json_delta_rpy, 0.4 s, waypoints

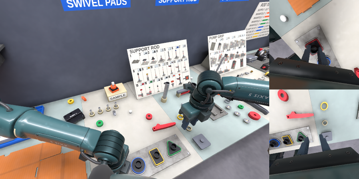R 338 -300 107, -1 0 -100, 19 -98 0, 35. L 255 7 35, 0 0 -100, 83 -56 0, 24. Base. Camera 111 -20 536, 74 -18 -65, -23 -97 0

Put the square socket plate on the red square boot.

{"right": {"position": {"x": 0.1, "y": 0.0, "z": 0.0}}, "left": {"position": {"x": 0.0, "y": 0.1, "z": -2.2}, "rotation": {"roll": -0.1, "pitch": -0.5, "yaw": 0.0}, "grip": 0.33}, "base": {"forward": 0.0, "left": -0.2, "turn_left": 0.0}}
